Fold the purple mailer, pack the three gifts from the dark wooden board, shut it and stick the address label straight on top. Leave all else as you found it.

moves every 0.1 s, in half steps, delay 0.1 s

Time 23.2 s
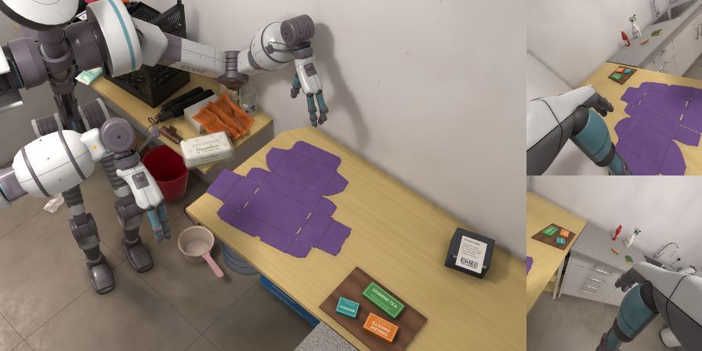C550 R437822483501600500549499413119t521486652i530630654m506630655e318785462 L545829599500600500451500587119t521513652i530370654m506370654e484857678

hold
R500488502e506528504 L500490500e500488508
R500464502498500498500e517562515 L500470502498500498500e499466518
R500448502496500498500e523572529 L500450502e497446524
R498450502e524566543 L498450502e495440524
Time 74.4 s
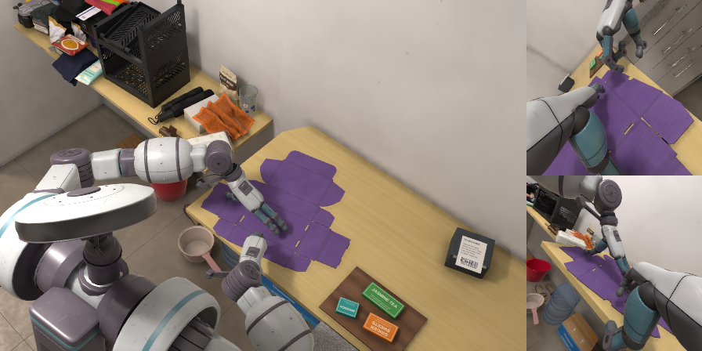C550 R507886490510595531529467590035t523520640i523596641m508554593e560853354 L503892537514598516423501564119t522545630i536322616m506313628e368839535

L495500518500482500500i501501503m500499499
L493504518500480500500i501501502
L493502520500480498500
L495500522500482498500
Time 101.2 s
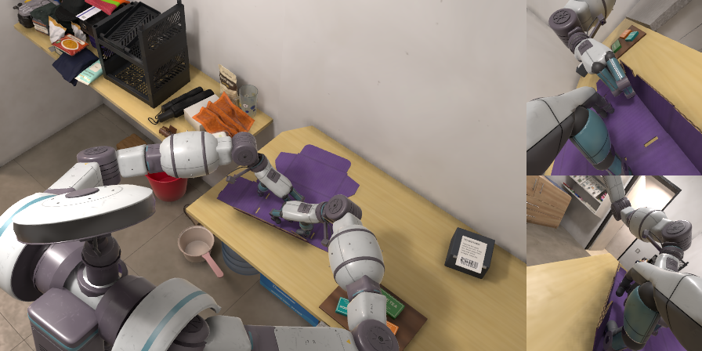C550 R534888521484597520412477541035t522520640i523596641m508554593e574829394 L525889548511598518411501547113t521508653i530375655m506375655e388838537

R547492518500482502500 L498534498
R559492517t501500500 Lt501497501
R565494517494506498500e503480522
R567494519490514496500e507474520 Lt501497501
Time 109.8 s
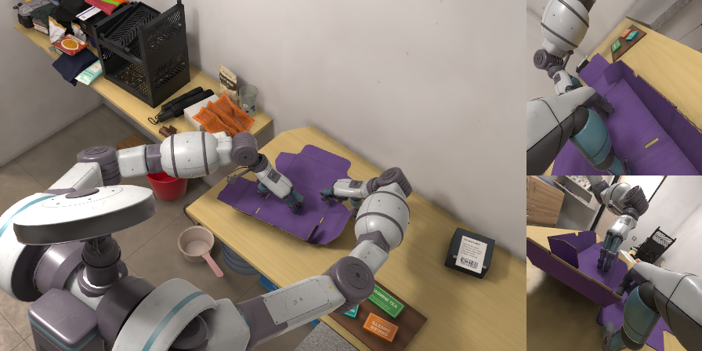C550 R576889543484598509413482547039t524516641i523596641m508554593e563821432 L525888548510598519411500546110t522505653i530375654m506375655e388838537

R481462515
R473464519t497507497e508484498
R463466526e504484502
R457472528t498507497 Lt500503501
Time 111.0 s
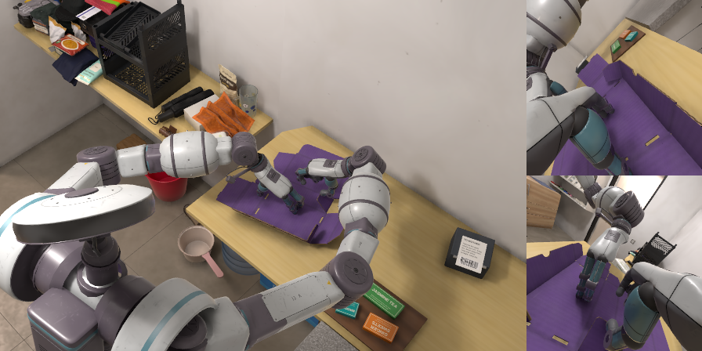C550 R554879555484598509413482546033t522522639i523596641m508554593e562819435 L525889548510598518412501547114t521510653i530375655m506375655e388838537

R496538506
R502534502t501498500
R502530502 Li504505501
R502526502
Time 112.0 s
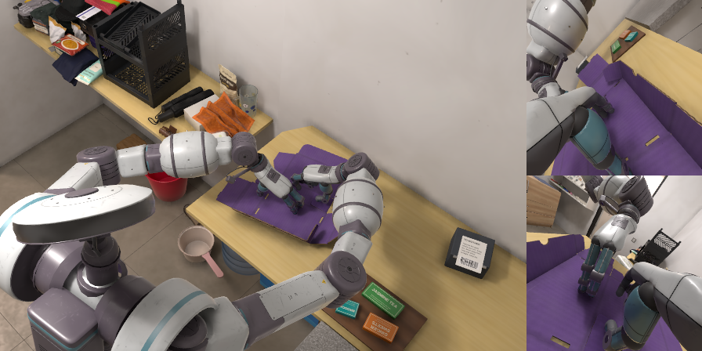C550 R551888556484598509413481546035t523520639i523596641m508554593e559823437 L525889548511598518412501547115t521510653i530375654m506375655e388838537

R530480491
R538476490496500498500t501504497i501496497
R540486490492500496500t500503499i500497499 Lt500499501
R538498494490498492500i501495500
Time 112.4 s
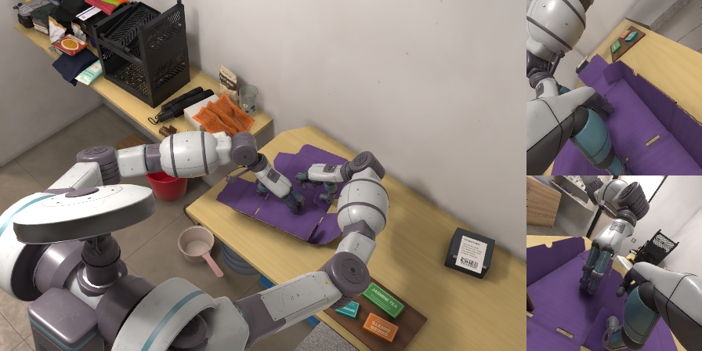C550 R556884554485598508413482546027t524525634i525591636m508554593e561821436 L525889548511598518412501547114t521510653i530375654m506375655e388838537

R538506496488498491500i501495500 Li503505502
R536508498488498491500t500502500i501495500
R538508498488498491500t500505500i500495500
R538508496486498491500i500495500 Lt500501500
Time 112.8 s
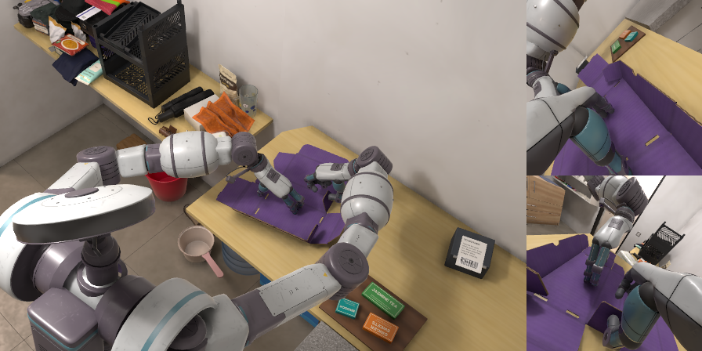C550 R564883552490600501412491546023t524527633i526586635m508554593e560817440 L525889548511598518412501547113t521509653i530375655m506375655e388838537

R536506498488498491500t500504500i500495500
R522508499492498494500t500503500i501495500 Li504505501
R510506502t500503500i501495500
R504504502498500498500t500503500i501495500
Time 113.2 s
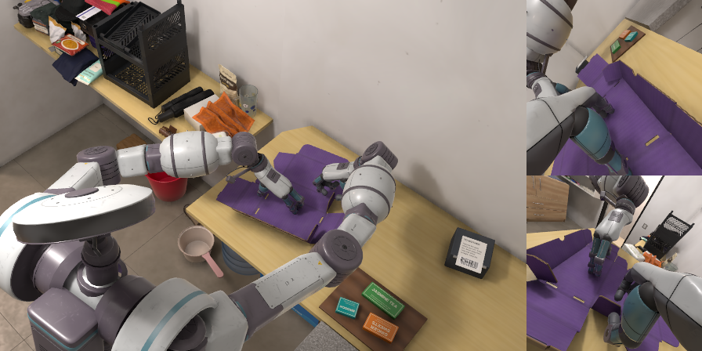C550 R570884551496600493411499546015t524532634i526580635m508554593e556813447 L525889548510598518412501547114t521509653i530375655m506375655e388838537

R504504502t500504500i500495500 Li504505501
Rt500504500i500495500
Rt500504500i500495500
Rt500504500i501495500
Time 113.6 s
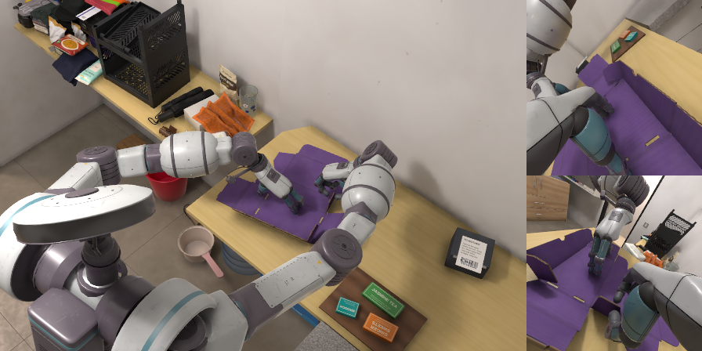C550 R570884551497600492411501546007t524536634i527574636m508554593e556812447 L525889548511598518412501547115t521510653i530375655m506375655e388838537

Rt500504500i501495500 Lt501499500
Rt500505500i501495500
Rt500505500i500496500
Rt500505500
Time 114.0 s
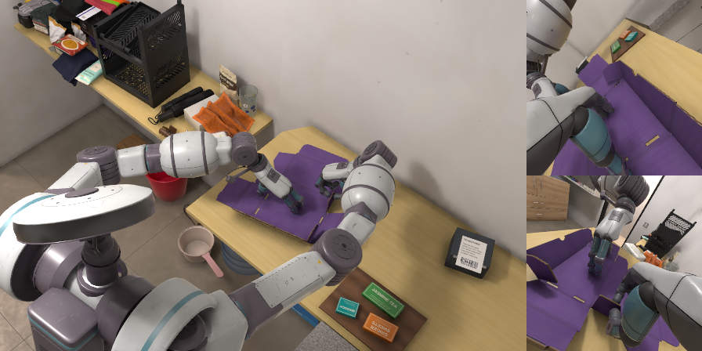C550 R570884551497600492411501546000t524541634i528568636m508554593e556812447 L525889548511598518412501547114t521509653i530375654m506375655e388838537

Rt500505500e504494498
R502500498504500500500t500500499
R498494492508500498500t501509495i502490494m500500498
R493492482512500495500t503518489i504481487m500499496 Li503506502
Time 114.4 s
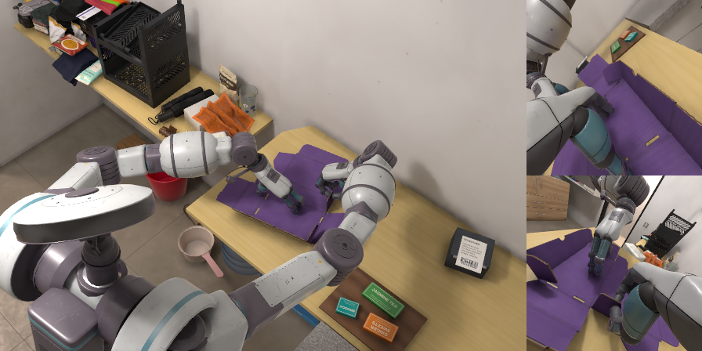C550 R570884551497600493411501546000t524545634i527566636m508554593e558812445 L525889548511598518412501547114t522509653i530374654m506375655e388838537

R489490475516500493500t504525484i505476482
R484492469518500491500m500500496
R480498465518500493500t505526485i505476482m500500496
R478506463518498493500m500500496
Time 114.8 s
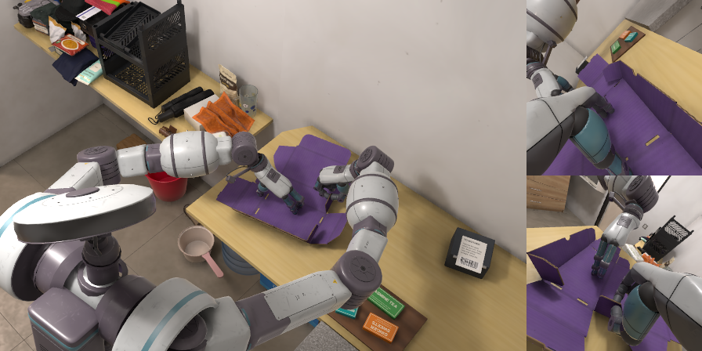C550 R568881546503600504411501546000t523546633i528564635m508553589e568814429 L525889548511598518412501547114t522509653i530375655m506375655e388838537

R478512463518498493500m500500496e530512418
R478518463518498493500m500500496 Lt500499501
R478524463518498493500
R478530465516498493500t505526484m500500496 Li502507502
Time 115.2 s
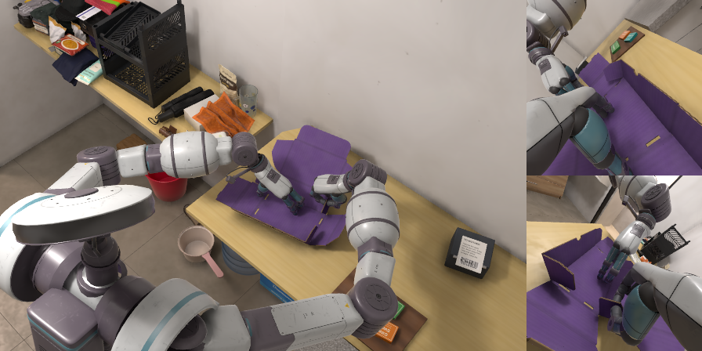C550 R565879540510598517412501547000t524546633i528564636m508554584e575815412 L525889548511598518412501548115t522510653i531374655m506375655e388838537

R483532471516498493500 Li502508502
R487534479514496495500 Lt500499500
R489532484512496495500m500502498 Li502510502
R492530490510498496500
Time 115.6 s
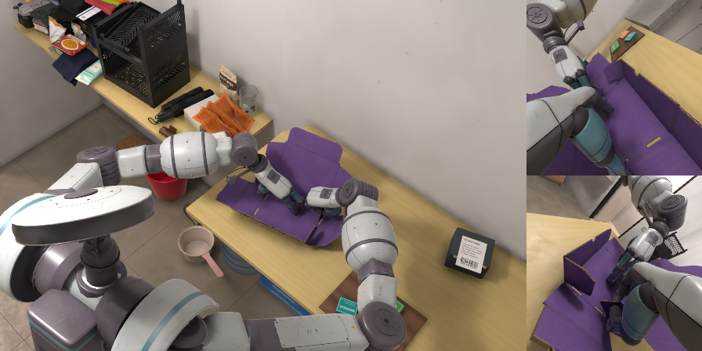C550 R561882533515595528411501546000t525545633i528564635m509554580e578818399 L525889548510598518412500547116t521510653i530372654m506375655e388838537

R496524496 Li503511503
R498518500502498500500 Li503512503
hold
Li503513503
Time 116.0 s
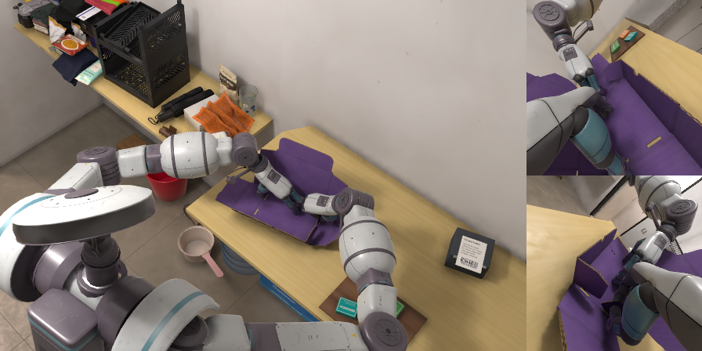C550 R560885531517593533411500546000t525545633i528563635m508556579e578820394 L525889548510598518412500547116t521510653i529372654m506375655e388838537

R502510504500500500500 Lt500498500
Li503513503
Li503514503
hold
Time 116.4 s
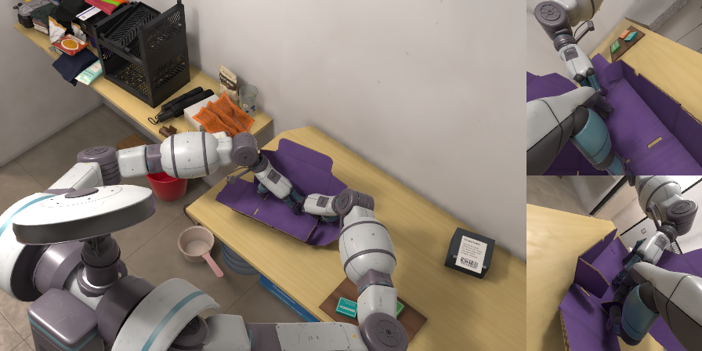C550 R560885531518593534411500546000t525545633i528563635m508556579e578820394 L525889548510598518412500547115t521509653i529373654m506375655e388838537

L496530502t501498500i504514503m500499500
R500514506 L492516498t501499500i504510504m500496500
R502518506 L486498495t501503500i504506502m500492499
R502520504 L481470487t500511497i505500499m500490496
R502522506 L479444483t500515494i503492495m500489494
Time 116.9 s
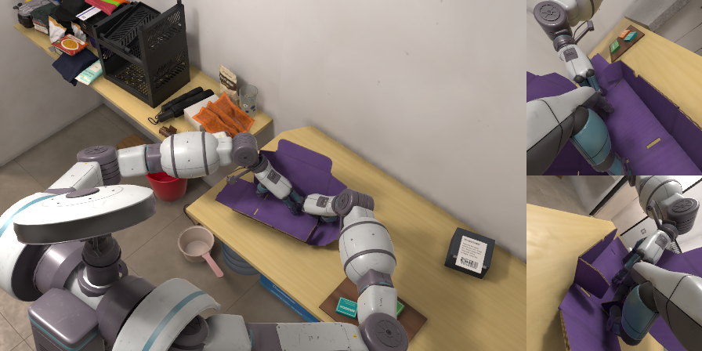C550 R560885531517593534411500546000t525545633i528564635m508556579e578821394 L524888547508598519412498547114t522508653i531376655m506371654e388837537

R502524506 L477426483498496504500t499516492i499481491m500489493e483462519
R502526502 L471432485492490502500t498513492i497479489m500489492
L466448492486482503500t498513492i496481489m500489492
L462464498478474501500t500512491i498485489m500488491
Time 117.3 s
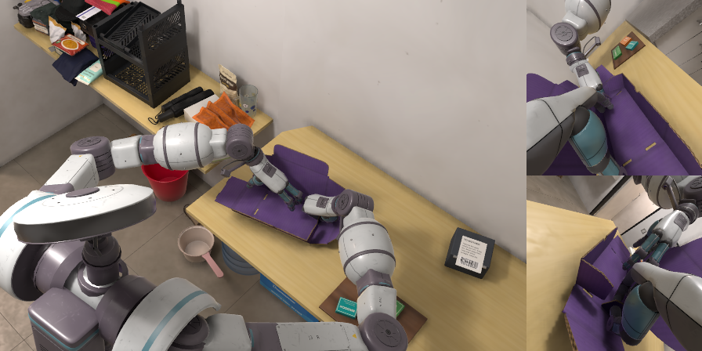C550 R560887531518592534411500546000t525546633i528564635m508556579e578821394 L518874543505598519410496544119t521526645i532361647m506358647e383831540

L462480504476470499500t501510491i499487489m500488490
L464486508476470499500t501510491i500489490m500489490
L466488508476470499500t501507493
L464488510476470499500
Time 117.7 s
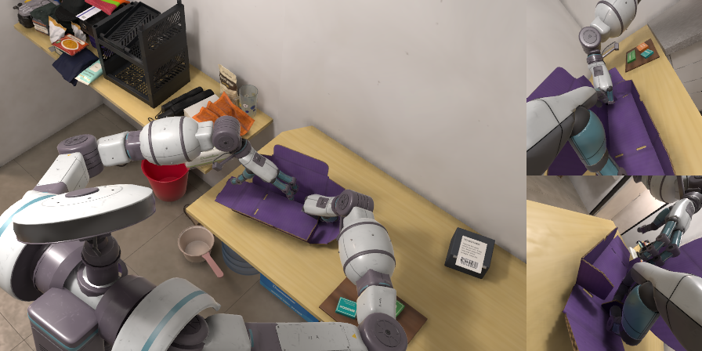C550 R560887531518592534411500546000t525546633i528564635m508556579e578821394 L510867542504600505403502525119t521540634i530344634m506343635e374831540

L464488508478470499500
L464488510478470499500
L466488508478470497500
L464488508476470497500
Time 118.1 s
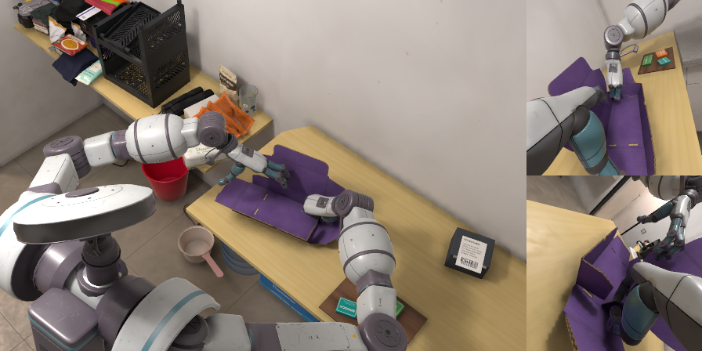C550 R560887531518592534411500546000t525546633i528564635m508556579e578821394 L503864543506599489400506502119t522545630i530340631m506340632e364831539

L464490508476470499500
L464488508478470499500
L466490508478470499500
L468492508478470497500e449494490
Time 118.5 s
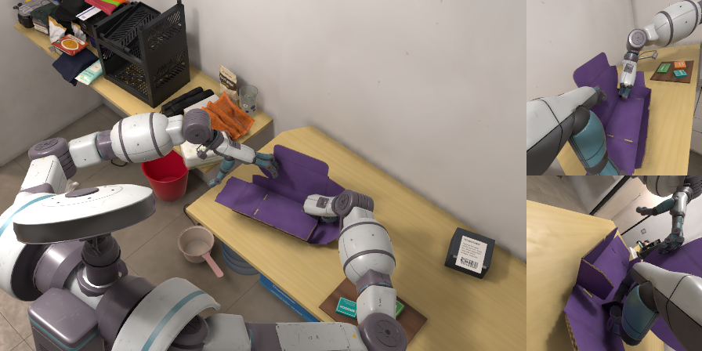C550 R560887531517592534411500546000t525546633i528564635m508556579e578821394 L495860544512596475402506479119t522545630i530340631m506340632e353831537

L470496507480470497500
L470498509482468497500
L474502507484466495500
L478506507484466495500
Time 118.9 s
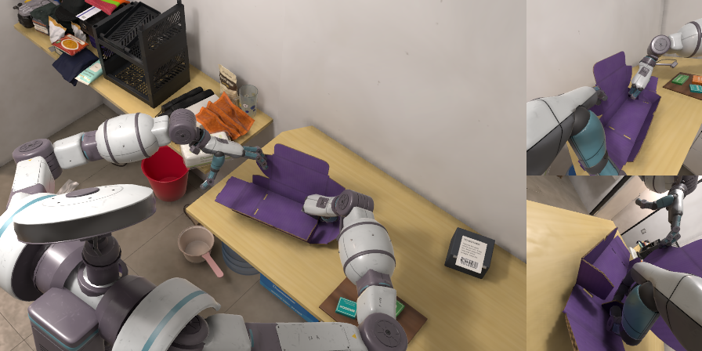C550 R560887531517592534411500546000t525546633i528564635m508556579e578821394 L489858545521591465410504457119t522545630i530340631m506340632e343830534

L480510507486466495500
L484514507488466495500
L488518507490466494500
L494522506490464494500
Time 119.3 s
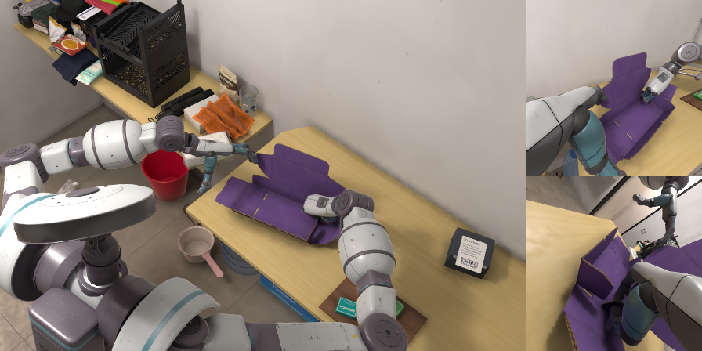C550 R560887531517592534411500546000t525546633i528564635m508556579e578821394 L485859546534587463424502435119t522545630i530340631m506340632e334832530

L496526506492464494500
L500528506494464494500
L502532506494464494500
L506536504494464494500e503544470
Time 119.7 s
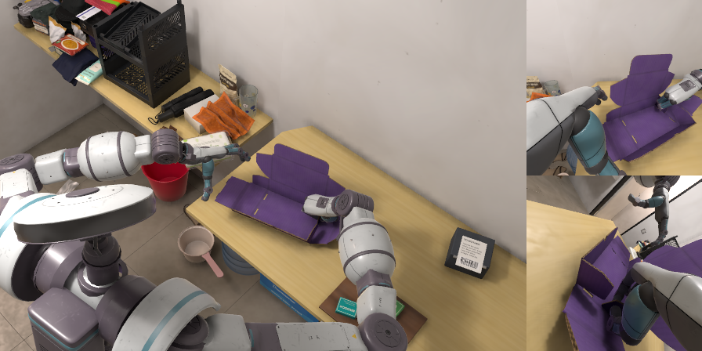C550 R560887531517592534411500546000t525546633i528564635m508556578e578821394 L484863547547583469444501417119t522545630i530340631m506340632e331837524

L510546502494464494500e512554467
L518554501494464494500e526566463
L530570497494462496500e542582454
L538574496494464496500
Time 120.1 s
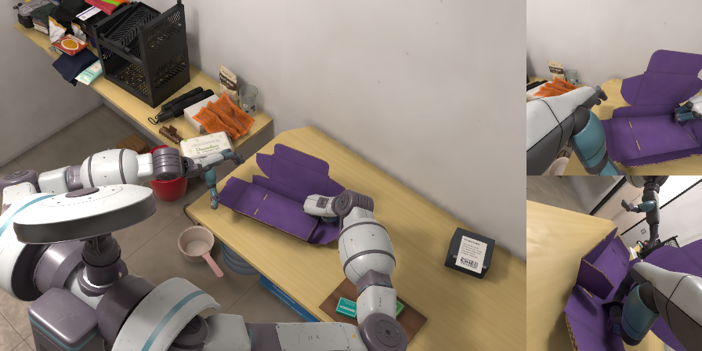C550 R560887531517592534411500546000t525546633i528564635m508556578e578821394 L486872548558579478467498406119t522545630i530340631m506340631e333848518

L534568494494472498500
L524552497496480500500
L514526499498488500500
L506512502500496500500
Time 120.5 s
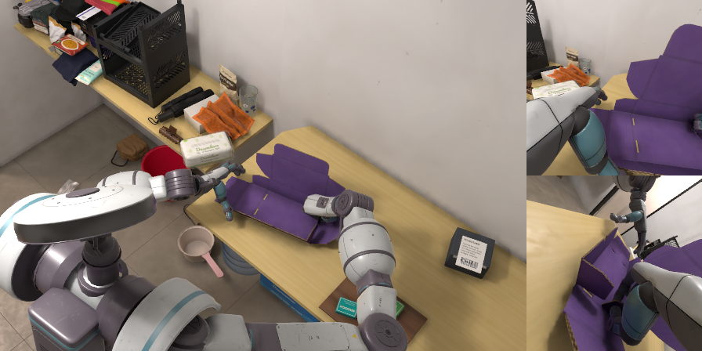C550 R560887531517592534411500546000t525546633i528564635m508556578e578821394 L492884547563576488487494401119t522545630i530340631m506340631e342863509

hold
hold
hold
hold
L504504504
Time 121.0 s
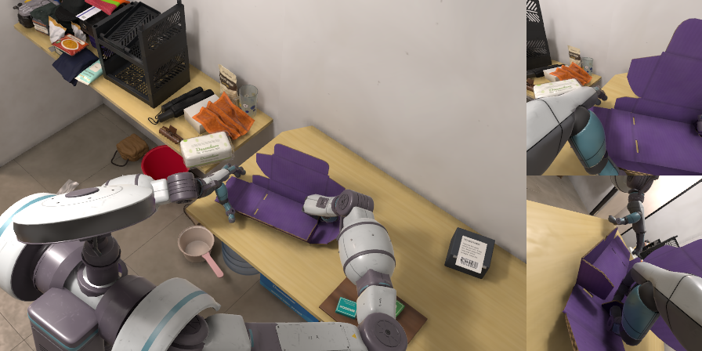C550 R560887531517592534411500546000t525546633i528564635m508556578e578821394 L493885547564576489489495401119t522545630i530340631m506340631e343864508

hold
hold
hold
L514508509502494496500
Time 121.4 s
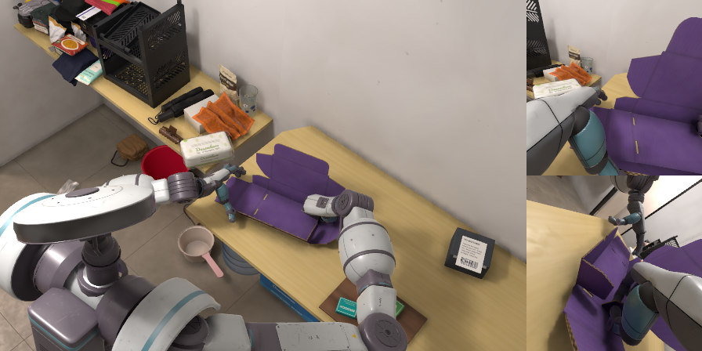C550 R560887531517592534411500546000t525546633i528564635m508556578e578821394 L493886548564576489489495401119t522545630i530340631m506340631e343864508

L525514519506490492500
L529514523506492492500
L525510525504496494500e520510497
L523508521502500496500e516502505
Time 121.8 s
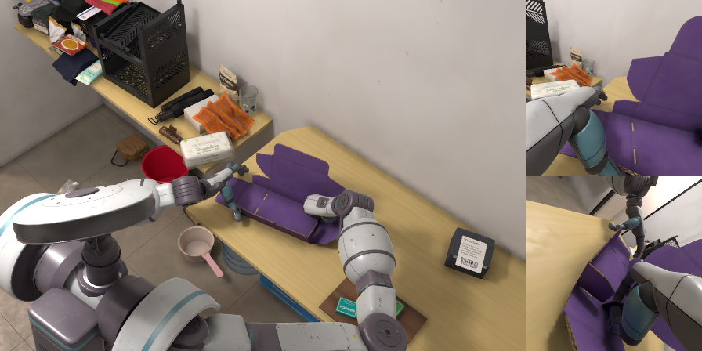C550 R560887531517592534411500546000t525546633i528564635m508556578e578821394 L497887551568574494494498400119t522545630i530340631m506340631e347868505

L521506517502502496500e512500505
L515502511
Lt500499500
L502504502500500500500
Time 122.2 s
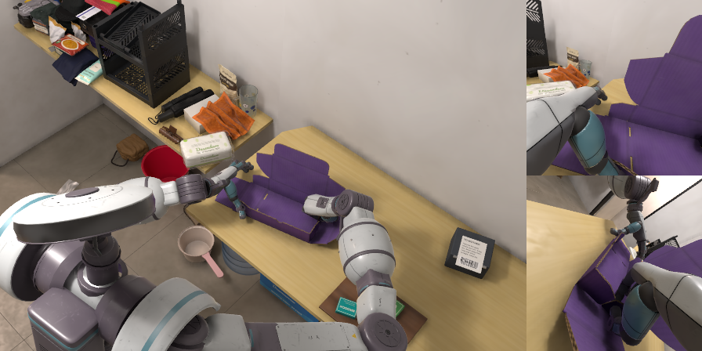C550 R560887531517592534411500546000t525546633i528564635m508556578e578821394 L500887554569572494493499400119t521545630i530340631m506340631e350868506

hold
hold
L514500495498506494500i500502502m500502502
L524498491497510486500i500506506m500505506
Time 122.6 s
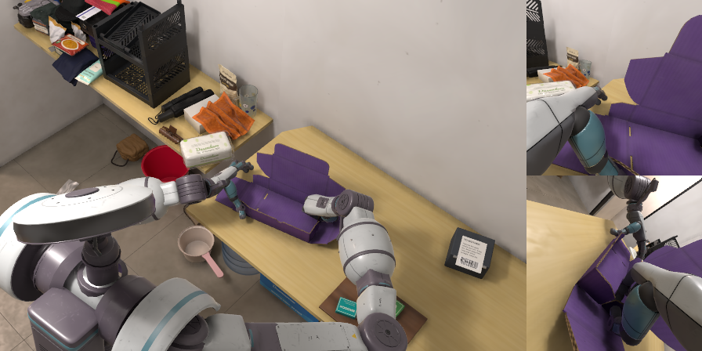C550 R560887531518592534411500546000t525546633i528564635m508556578e578821394 L501888554570572494492499400119t521544630i530340631m506340631e350868506

L526496491495512484500i500509508m500509508
L522496491495512484500i500511510m500511510
L520496495495512484500i500511509m500511509
L520500495495512484500i500512509m500511509
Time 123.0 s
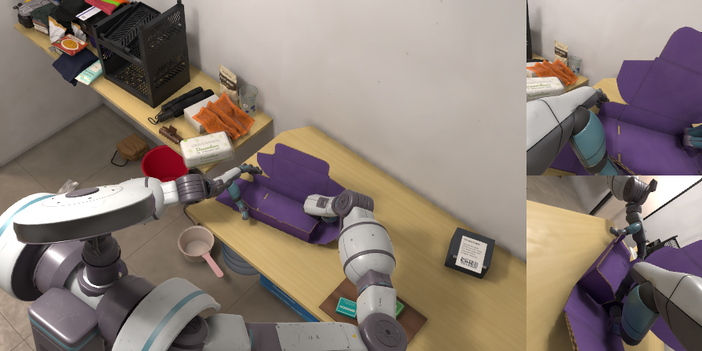C550 R560887531518592534411500546000t525546633i528564635m508556578e578821394 L506886551576563485483498402119t521544630i530350640m506350641e349868506

L520498495493512484500t501497503i500501500m500500499
L518500495493512484500t501496503i500499497
L516502495495510488500t501492506i500499499m500499498
L518500495496510492500i500503502
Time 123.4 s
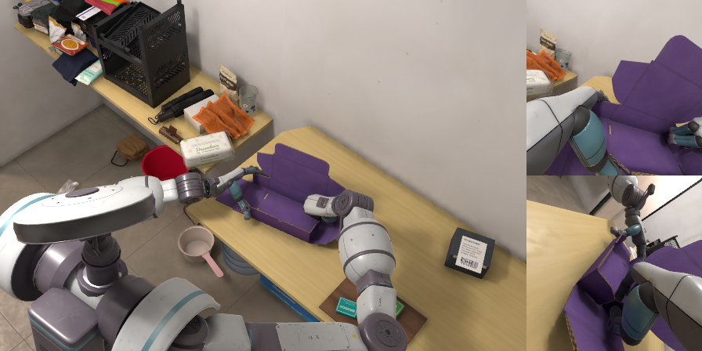C550 R560887531518592534411500546000t525545633i528564635m508556578e578821394 L509885550581554476474497404119t521542632i530355642m506352643e348866507

L518498497496510498500
L518496499498508500500
R500520502 L516498499498508502500m500501501
L514500499498508502500
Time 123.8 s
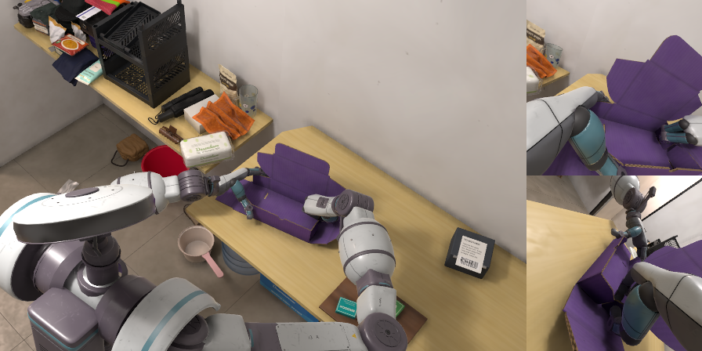C550 R560887531518592534411500546000t525545633i528564635m508556578e578821394 L512884548580551469467496406119t520537635i530357645m506355644e349863511

L516500497498506502500
L516502493496504502500
Lt504497502
Lt505497502
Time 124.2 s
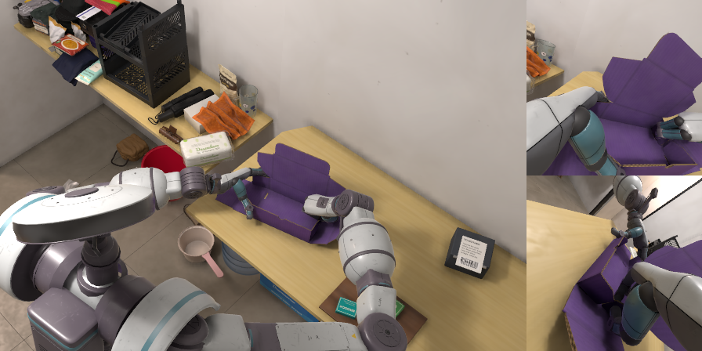C550 R560887531518592534411500546000t525545633i528564635m508556578e578821394 L513884547578551465462494408119t518538635i530358645m506355645e349859515

hold
Lm499501500
Lt505497502
L508502498
L508502496t506497502
L508504494
